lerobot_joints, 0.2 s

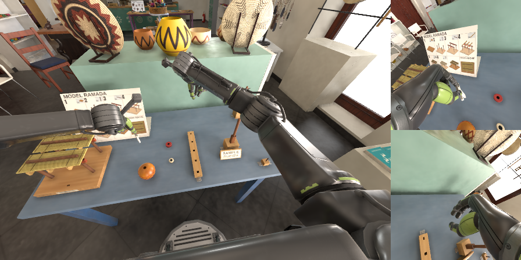R joints 82 7 -66 60 30 -98 82, 665 -90 1054, 7 1 -100, 76 -65 5, 16, tips 15 31 124, 24 62 125, 6 62 125, -10 40 66, -21 39 59. L joints 103 48 -112 117 -129 77 -56, 521 208 996, 19 -21 -96, -75 -66 -1, 0, tips 15 -37 124, 16 -59 125, 7 -44 70, -9 -40 63, -20 -38 55. Torso joints 454. Base. Head -8 48. Camera 103 -10 1422, 66 -10 -74, -14 -99 0
{"right_j1.pos": 81.6, "right_j2.pos": 6.6, "right_j3.pos": -65.9, "right_j4.pos": 59.6, "right_j5.pos": 30.0, "right_j6.pos": -98.4, "right_j7.pos": 81.5, "right_grip.pos": 17, "right_thumb_x.pos": 15.1, "right_thumb_y.pos": 31.1, "right_thumb_z.pos": 124.1, "right_index_x.pos": 23.5, "right_index_y.pos": 62.1, "right_index_z.pos": 125.2, "right_middle_x.pos": 6.0, "right_middle_y.pos": 62.0, "right_middle_z.pos": 124.8, "right_ring_x.pos": -9.6, "right_ring_y.pos": 40.2, "right_ring_z.pos": 66.0, "right_little_x.pos": -21.2, "right_little_y.pos": 39.1, "right_little_z.pos": 59.4, "left_j1.pos": 102.7, "left_j2.pos": 47.7, "left_j3.pos": -111.9, "left_j4.pos": 116.5, "left_j5.pos": -129.3, "left_j6.pos": 77.5, "left_j7.pos": -56.2, "left_grip.pos": 0, "left_thumb_x.pos": 14.8, "left_thumb_y.pos": -36.9, "left_thumb_z.pos": 123.9, "left_index_x.pos": 15.8, "left_index_y.pos": -58.8, "left_index_z.pos": 124.7, "left_middle_x.pos": 6.8, "left_middle_y.pos": -44.1, "left_middle_z.pos": 70.3, "left_ring_x.pos": -9.5, "left_ring_y.pos": -40.4, "left_ring_z.pos": 63.0, "left_little_x.pos": -20.2, "left_little_y.pos": -37.9, "left_little_z.pos": 54.8, "t1.pos": 454.1, "forward.pos": 0.0, "left.pos": 0.0, "turn_left.pos": 0.0, "pan.pos": -8.1, "tilt.pos": 47.7}

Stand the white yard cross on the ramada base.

{"right_j1.pos": 81.6, "right_j2.pos": 6.6, "right_j3.pos": -66.0, "right_j4.pos": 59.5, "right_j5.pos": 30.0, "right_j6.pos": -98.4, "right_j7.pos": 81.5, "right_grip.pos": 17, "right_thumb_x.pos": 15.1, "right_thumb_y.pos": 31.2, "right_thumb_z.pos": 124.1, "right_index_x.pos": 23.3, "right_index_y.pos": 62.9, "right_index_z.pos": 125.3, "right_middle_x.pos": 5.9, "right_middle_y.pos": 62.0, "right_middle_z.pos": 124.8, "right_ring_x.pos": -9.6, "right_ring_y.pos": 40.8, "right_ring_z.pos": 65.8, "right_little_x.pos": -21.0, "right_little_y.pos": 39.1, "right_little_z.pos": 59.3, "left_j1.pos": 105.8, "left_j2.pos": 54.8, "left_j3.pos": -112.3, "left_j4.pos": 120.9, "left_j5.pos": -127.4, "left_j6.pos": 82.6, "left_j7.pos": -54.8, "left_grip.pos": 0, "left_thumb_x.pos": 16.1, "left_thumb_y.pos": -49.8, "left_thumb_z.pos": 119.6, "left_index_x.pos": 17.6, "left_index_y.pos": -47.0, "left_index_z.pos": 120.4, "left_middle_x.pos": 6.7, "left_middle_y.pos": -44.0, "left_middle_z.pos": 70.1, "left_ring_x.pos": -9.6, "left_ring_y.pos": -40.5, "left_ring_z.pos": 63.0, "left_little_x.pos": -20.3, "left_little_y.pos": -38.0, "left_little_z.pos": 55.3, "t1.pos": 454.1, "forward.pos": 0.0, "left.pos": 0.1, "turn_left.pos": 0.0, "pan.pos": -8.0, "tilt.pos": 47.7}
